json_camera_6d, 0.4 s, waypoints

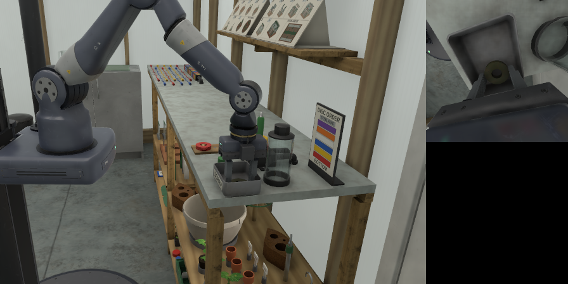R 70 102 915, -4 94 35, 97 -5 24, 51. Base. Camera 434, 4 -94 -35
{"arm": {"position": [0.070, 0.102, 0.915], "rotation": [-0.241, -0.345, 0.907, 0.970, -0.049, 0.239], "gripper": 0.051}, "base": [0.000, 0.000, 0.000]}

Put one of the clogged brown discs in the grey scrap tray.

{"arm": {"position": [0.070, 0.105, 0.916], "rotation": [-0.244, -0.344, 0.906, 0.969, -0.050, 0.242], "gripper": 0.066}, "base": [0.000, -0.001, -0.001]}
